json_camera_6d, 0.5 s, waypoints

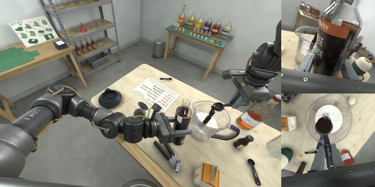R 381 40 494, 5 67 74, 8 -74 67, 17. L 176 128 488, 97 0 26, 21 55 -81, 56. Base. Head 5 49. Camera 692, 0 -66 -75
{"right": {"position": [0.381, 0.040, 0.494], "rotation": [-0.996, -0.025, 0.086, 0.077, -0.739, 0.669], "gripper": 0.017}, "left": {"position": [0.176, 0.128, 0.488], "rotation": [0.143, -0.838, -0.527, 0.212, 0.546, -0.811], "gripper": 0.056}, "base": [0.000, 0.000, 0.000], "head": [0.086, 0.849]}

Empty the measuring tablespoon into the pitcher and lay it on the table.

{"right": {"position": [0.357, 0.023, 0.479], "rotation": [-0.817, 0.334, 0.470, 0.079, -0.742, 0.666], "gripper": 0.013}, "left": {"position": [0.097, 0.116, 0.525], "rotation": [0.159, -0.692, -0.705, 0.280, 0.716, -0.640], "gripper": 0.048}, "base": [0.000, 0.000, 0.000], "head": [0.086, 0.849]}
